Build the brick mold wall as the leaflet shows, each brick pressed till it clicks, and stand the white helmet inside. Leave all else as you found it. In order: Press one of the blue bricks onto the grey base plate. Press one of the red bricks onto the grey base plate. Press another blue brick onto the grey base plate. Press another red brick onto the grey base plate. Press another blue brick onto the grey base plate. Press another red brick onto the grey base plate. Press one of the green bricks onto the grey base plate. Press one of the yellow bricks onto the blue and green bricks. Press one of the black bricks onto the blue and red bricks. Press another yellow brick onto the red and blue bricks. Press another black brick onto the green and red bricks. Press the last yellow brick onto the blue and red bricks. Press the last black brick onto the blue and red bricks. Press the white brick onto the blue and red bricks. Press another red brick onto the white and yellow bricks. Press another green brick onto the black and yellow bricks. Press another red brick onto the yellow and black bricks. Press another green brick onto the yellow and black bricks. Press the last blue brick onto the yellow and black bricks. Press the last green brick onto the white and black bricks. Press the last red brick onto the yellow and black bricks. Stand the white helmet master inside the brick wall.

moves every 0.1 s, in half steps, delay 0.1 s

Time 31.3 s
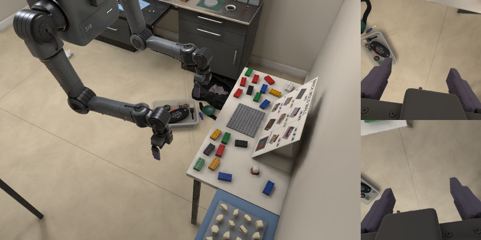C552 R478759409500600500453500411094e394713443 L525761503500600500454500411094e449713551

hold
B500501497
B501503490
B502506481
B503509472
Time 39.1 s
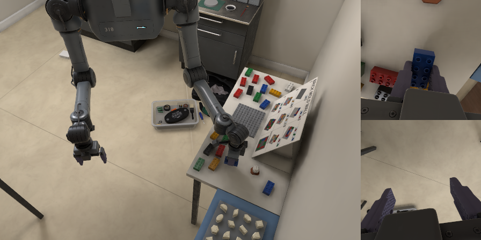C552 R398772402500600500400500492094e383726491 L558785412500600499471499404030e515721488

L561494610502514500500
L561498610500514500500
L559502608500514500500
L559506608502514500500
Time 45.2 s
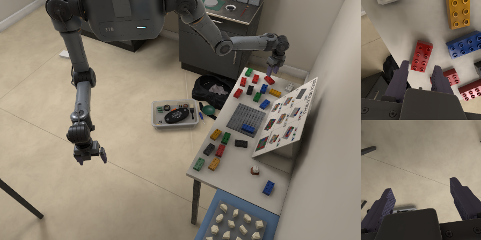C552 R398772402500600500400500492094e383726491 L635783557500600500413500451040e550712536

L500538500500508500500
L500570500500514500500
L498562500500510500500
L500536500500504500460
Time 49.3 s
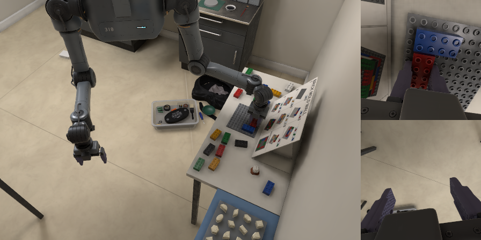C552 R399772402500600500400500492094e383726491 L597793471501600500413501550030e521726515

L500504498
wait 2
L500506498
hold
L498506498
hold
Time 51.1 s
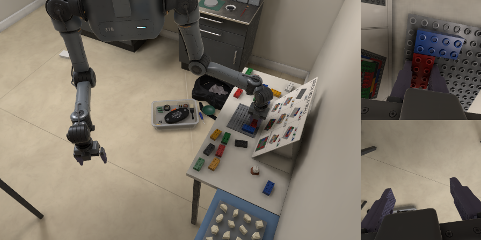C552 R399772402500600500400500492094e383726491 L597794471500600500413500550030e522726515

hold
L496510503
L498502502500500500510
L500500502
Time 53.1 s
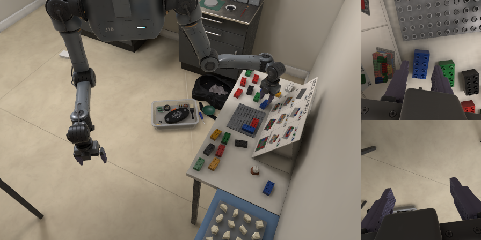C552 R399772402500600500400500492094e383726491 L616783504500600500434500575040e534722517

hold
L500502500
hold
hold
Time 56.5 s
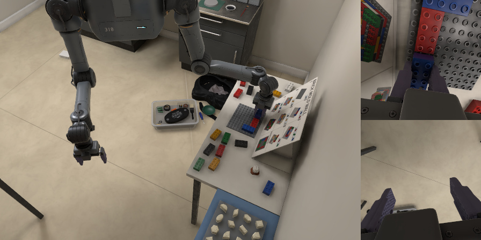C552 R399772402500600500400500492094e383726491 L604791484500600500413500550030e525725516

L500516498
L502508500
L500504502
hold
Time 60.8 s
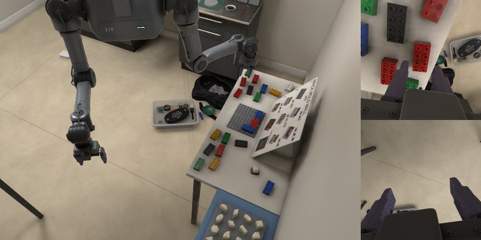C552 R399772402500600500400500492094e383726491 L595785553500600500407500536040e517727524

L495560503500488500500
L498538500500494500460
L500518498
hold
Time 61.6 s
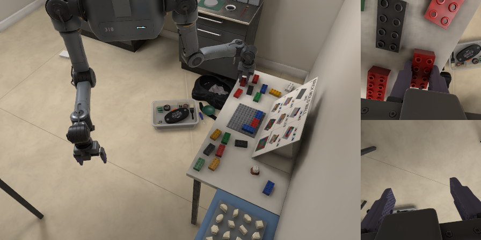C552 R399772402500600500400500492094e383726491 L595796554500600500405500530030e514726531

L500470500
L501446496
L495458475500490500500
L488482451500478500500
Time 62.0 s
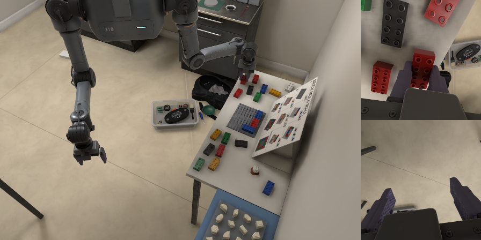C552 R398772402500600500400500492094e383726491 L595790553500600500405500530030e515727526

L478492425500464500500
L477490407500456500500
L474488393500452500500
L471490390500450500500
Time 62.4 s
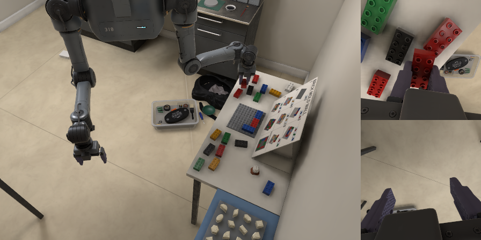C552 R398772402500600500400500492094e382726491 L591786538500600500400500505030e508728517

L471494388498448500500
L473496387498448500500
L473498387500448500500
L471500388500446500500
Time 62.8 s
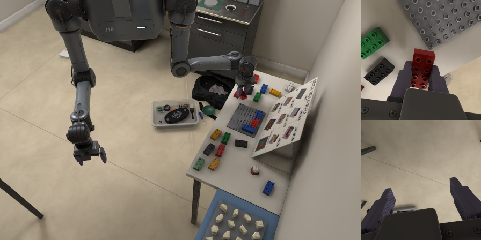C552 R398772402500600500400500492094e382726491 L584784510500600500408500462030e495728516

L471504390498446500500
L473506389498448500500
L476506395498452500500
L476506405498456500500
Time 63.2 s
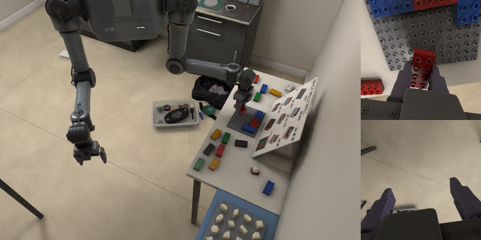C552 R398772402500600500400500492094e383726491 L577785486500600500430500428030e495728520

L480506424500464500500
L487506446500474500500
L494504473500486500500
hold
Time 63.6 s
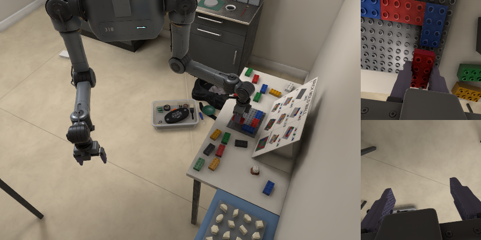C552 R398772402500600500400500492094e383726491 L574787472500600501449501414030e498728521

hold
hold
L496508501
L494518501
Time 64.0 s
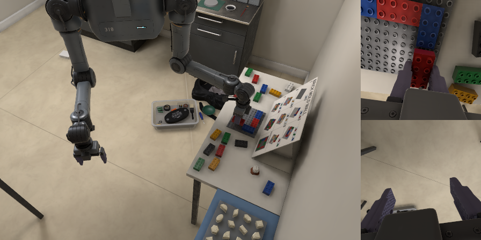C552 R398772402500600500400500492094e383726491 L574787471500600500450500413030e498728521

L496526503
L502528500498500500500
L502524500
L500518500
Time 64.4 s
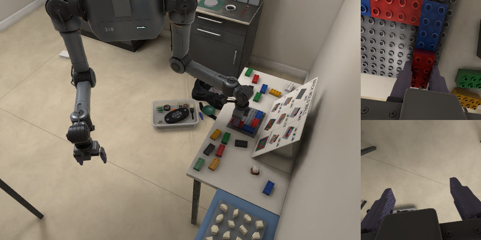C552 R399772402500600500400500492094e383726491 L573792471500600500450500413030e498728521

L500510500
hold
hold
L496514503
L495524503
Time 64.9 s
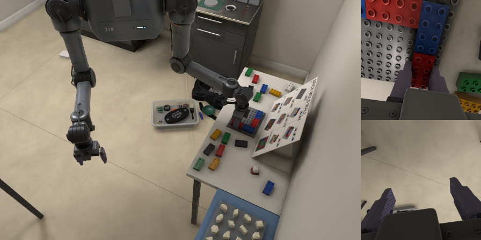C552 R399772402500600500400500492094e383726491 L573794471500600500450500413030e499728521

L495524505
L495520505
hold
hold
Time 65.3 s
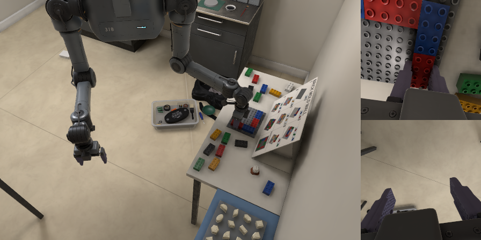C552 R399772402500600500400500492094e383726491 L573795471500600499450500413030e498728521

L496510503
L498502500502500500510
L500500500
hold
hold
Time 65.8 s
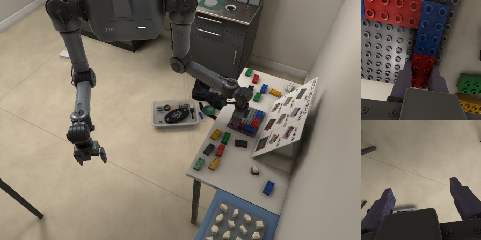C552 R398772402500600500400500492094e383726491 L573794471500600500450500413031e499728521

L500498500
hold
L500496500
L500480500
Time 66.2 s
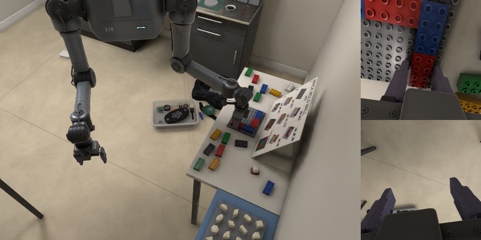C552 R398772402500600500400500492094e383726491 L573794471500600500450500413040e499728521

L503464504500498500500
L516470519500486500500
L528484539500472500500
L543488561500458500500
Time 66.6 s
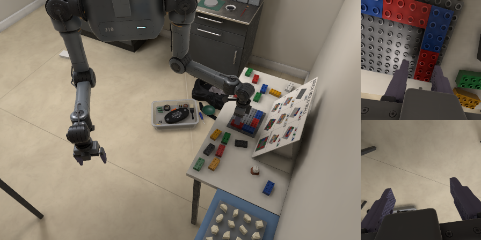C552 R398772402500600500400500492094e383726491 L576788474500600500457500410040e498728521

L556486576500446500500
L564484585500440500500
L567484588500438500500
L568486590500438500500
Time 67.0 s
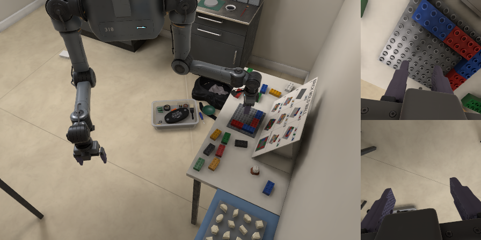C552 R399772402500600500400500492094e383726491 L588785491500600500497500400040e501728519

L568488590500436500500
L566492593502436500500
L568494590502438500500
L568498590502438500500
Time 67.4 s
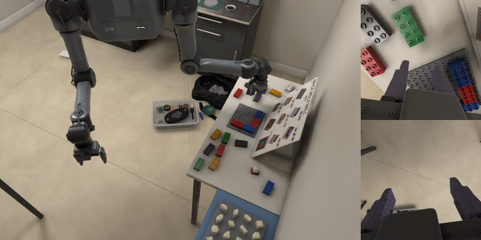C552 R398772402500600500400500492094e383726491 L603783511500600500544500410040e511728518

L568500590500438500500
L562502585500440500500
L556502576502446500500
L545502562502458500500
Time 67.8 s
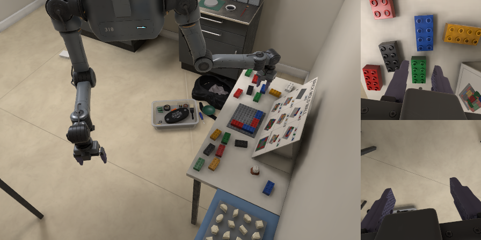C552 R399772402500600500400500492094e383726491 L617783530499600499580500440040e526725520

L532502545502470500500
L517500523502484498500
hold
L500500500500500500500
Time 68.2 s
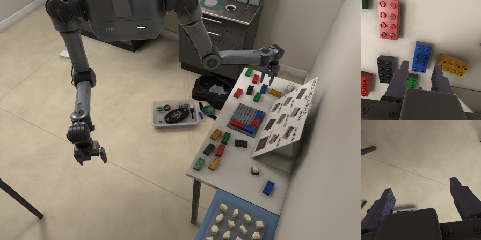C552 R398772402500600500400500492094e383726491 L623783538500600500590500456040e535721522

hold
L500500500
L500506498
L500538498
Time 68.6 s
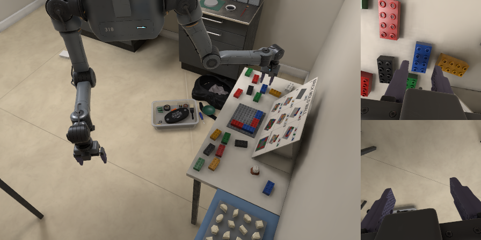C552 R399772402500600500400500492094e383726491 L623784538500600500590500456040e535721522

L502566498
L499560496
L498536498500502500460
L500514500
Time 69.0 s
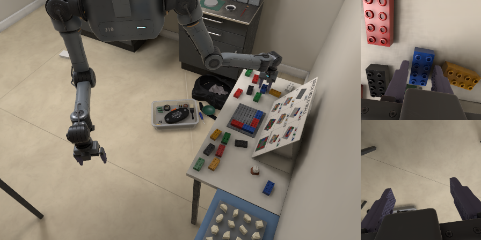C552 R398772402500600500400500492094e383726491 L623796537499600500590500456040e538720519

hold
L500500500
hold
hold
L500496500
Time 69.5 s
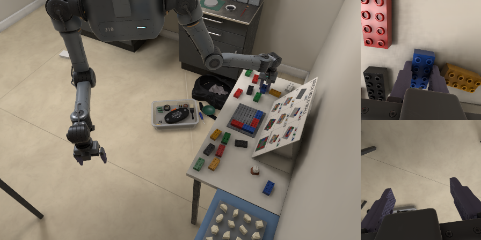C552 R399772402500600500400500492094e383726491 L623796538500600500589500455030e538720519

L500470500
L498448498
L484458483
L466480462500500500500
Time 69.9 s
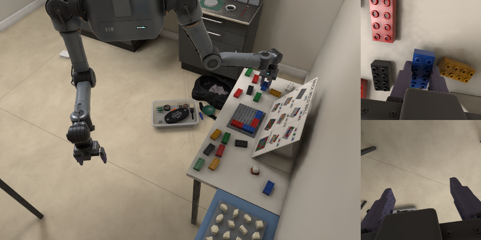C552 R399772402500600500400500492094e383726491 L622788536500600500590500455030e534722520

L449490441500502500500
L438490427
L430490418500502500500
L425492415500504502500
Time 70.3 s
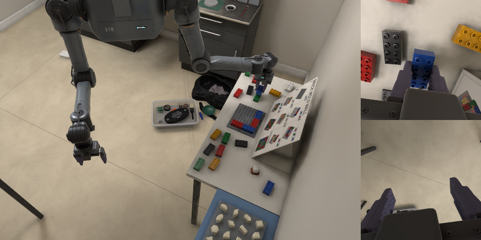C552 R398772402500600500400500492094e382726491 L611786523501600500589499455030e524725519

L425494413
L425498413498502500500
L425502413498504500500
L425506413
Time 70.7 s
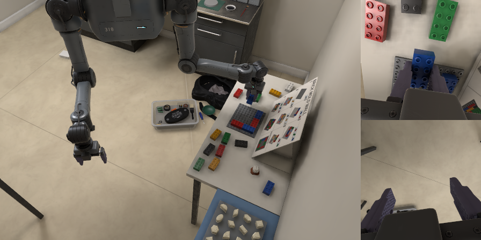C552 R398772402500600500400500492094e383726491 L592785502500600500588500452030e506728521

L433508420500502502500
L438508427500502500500
L451506443
L463506459498502500500
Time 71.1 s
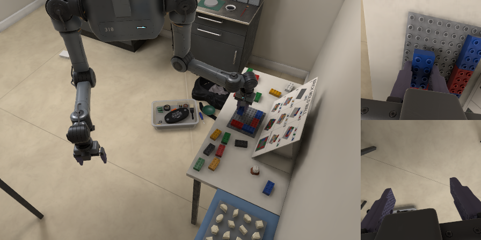C552 R398772402500600500400500492094e383726491 L578786486501600500587500451030e500728524

L481504477
hold
L500500500
hold
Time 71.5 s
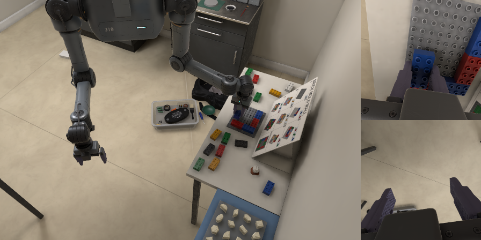C552 R398772402500600500400500492094e383726491 L576787483500600500587500450030e498728524

hold
L502508500
L504518501
L502524500
L498528498
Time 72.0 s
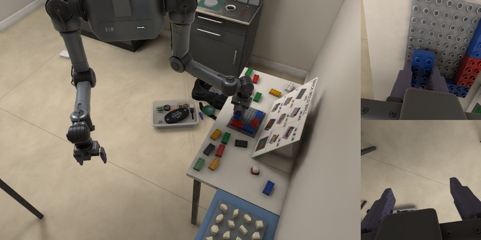C552 R399772402500600500400500492094e383726491 L576789483500600500587500450030e498728521

L498524498
L500518500
L502508500
hold
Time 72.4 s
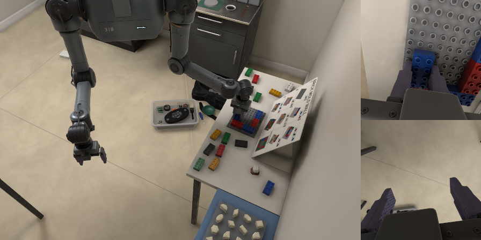C552 R398772402500600500400500492094e383726491 L576794483500600499587500450030e497728519

hold
L496514503
L495524503
L495524503
hold
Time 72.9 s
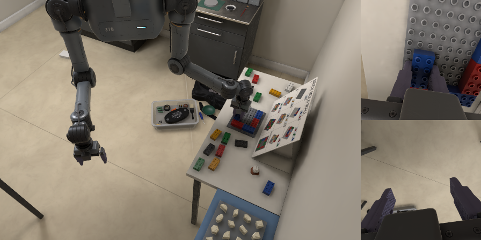C552 R399772402500600500400500492094e383726491 L576794483500600499587499450031e496728518

hold
L496510501
L498502500502500502510
L500500500
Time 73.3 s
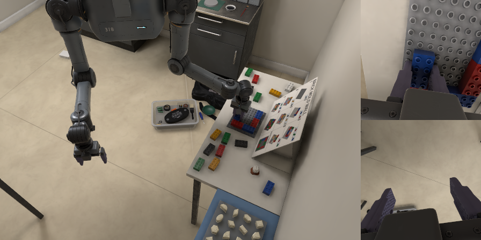C552 R399772402500600500400500492094e383726491 L576794483500600499587499450030e496728518

L500500500
hold
hold
hold
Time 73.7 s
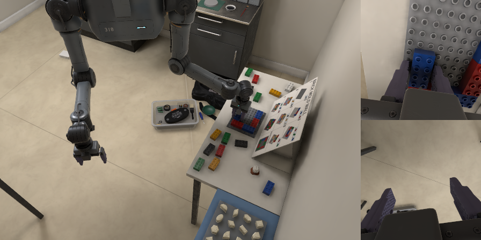C552 R398772402500600500400500492094e383726491 L576794483500600500587500450040e497728519

L500496500
L500480500
L501464504
L505466525500502500500
